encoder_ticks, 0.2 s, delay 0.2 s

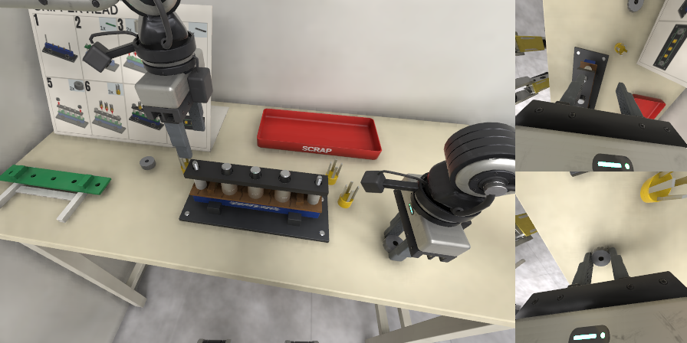R joints 86 69 -101 138 -102 81 -12, 290 -233 866, 0 0 -100, 99 -14 0, 31. L joints 115 34 -107 106 -71 82 -30, 413 115 995, 0 0 -100, 99 -14 0, 58. Torso joints 380. Base. Head 1 49. Camera 118 1 1250, 65 1 -76, 1 -100 0
3025,2835,902,3620,887,2973,1915,31,3353,2434,830,3254,1237,2982,1703,58,380,0,0,2048,2057,2607

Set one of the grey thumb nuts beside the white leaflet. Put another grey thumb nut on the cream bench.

3025,2835,902,3620,887,2973,1915,1,3368,2279,891,3244,1287,2979,1850,58,380,0,0,2048,2057,2606
